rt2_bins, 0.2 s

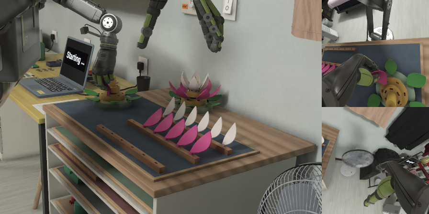R 421 -379 387, 0 -1 -100, 100 0 0, 96, tips 15 -12 123, 21 106 124, 4 106 125, -13 107 122, -28 104 102. L 259 437 102, 13 38 -92, 36 84 40, 0, tips 15 -41 124, 24 -53 125, 6 -53 125, -10 -43 56, -22 -42 51. Base. Camera 334 -1085 493, 9 95 -29, 100 -8 4

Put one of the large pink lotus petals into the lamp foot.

0 128 128 128 128 128 128 0 128 128 128 128 128 128 128 128 128 128 128 128 128 128 128 128 128 125 123 130 128 255 128 128 128 128 128 128 128 128 128 128 128 128 128 128 128 128 128 128
